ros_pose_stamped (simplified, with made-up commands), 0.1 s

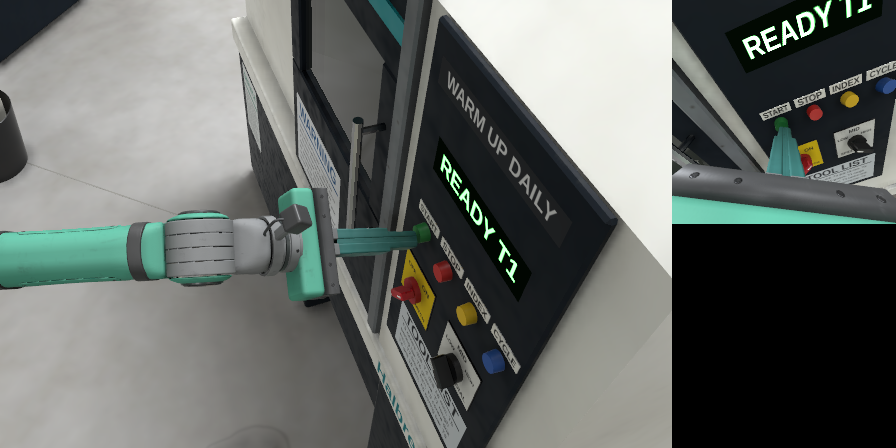R 317 -844 1133, -5 -94 -34, -86 21 -47, 0. Camera -103 -550 1771, 58 -27 -77, -39 -92 3
pose: {position: {x: 0.3172, y: -0.8438, z: 1.1331}, orientation: {x: 0.391, y: -0.719, z: 0.490, w: 0.299}}
gripper: {position: 0.0000}

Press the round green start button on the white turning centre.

pose: {position: {x: 0.3167, y: -0.8495, z: 1.1329}, orientation: {x: 0.391, y: -0.719, z: 0.491, w: 0.299}}
gripper: {position: 0.0002}
